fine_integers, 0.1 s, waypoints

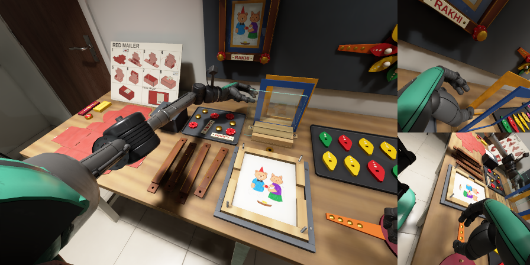R 386 -212 120, 0 0 -100, 17 99 0, 35, tips 15 22 124, 24 72 125, 7 72 125, -10 40 66, -21 39 60. L 752 176 113, 13 -94 -31, -99 -14 0, 31, tips 15 -23 124, 24 -69 125, 7 -70 125, -10 -41 66, -22 -39 59. Base. Head 30 35. Camera 141 44 480, 62 41 -67, 49 -87 -7
38593,-21227,12009,-2706,-31281,-33,3541,1511,2164,12404,2388,7239,12533,652,7170,12533,-969,3976,6578,-2073,3916,5954,75188,17584,11275,15547,-13513,11304,3102,1473,-2341,12417,2370,-6886,12541,670,-7000,12490,-987,-4073,6621,-2158,-3945,5903,0,0,0,5224,6090

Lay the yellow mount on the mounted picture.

38595,-21276,11939,-2705,-31283,-34,3545,1515,2107,12448,2384,7214,12496,641,7110,12490,-978,3982,6631,-2118,3867,5993,75495,16033,11275,15552,-13510,11299,2260,1473,-2741,12417,2371,-6335,12464,670,-6600,12490,-988,-4076,6635,-2133,-3938,5840,6,10,1,5218,6075
